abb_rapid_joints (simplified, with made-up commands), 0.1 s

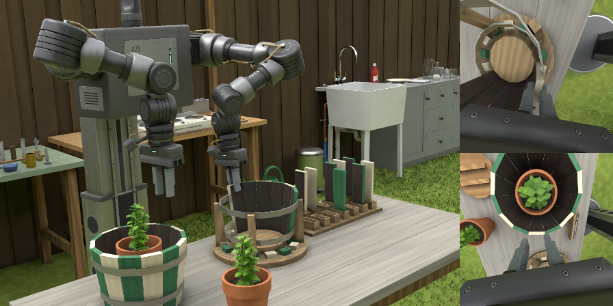R joints 103 40 -118 117 -67 -1 -105, 460 -281 277, 1 1 -100, -100 0 -1, 30. L joints 87 7 -122 125 -66 -28 -75, 364 102 177, 14 -2 -99, -98 17 -14, 11. Torso joints 893. Base. Camera 1523 -1237 684, -64 73 -22, 76 65 -4
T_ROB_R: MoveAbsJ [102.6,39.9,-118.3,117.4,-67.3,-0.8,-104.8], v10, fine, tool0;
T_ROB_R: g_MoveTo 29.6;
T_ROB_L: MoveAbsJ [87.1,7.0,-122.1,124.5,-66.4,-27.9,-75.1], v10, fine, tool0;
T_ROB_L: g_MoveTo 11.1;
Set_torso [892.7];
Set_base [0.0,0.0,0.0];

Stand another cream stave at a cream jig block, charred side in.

T_ROB_L: g_MoveTo 24.1;
Set_base [0.1,0.0,0.0];
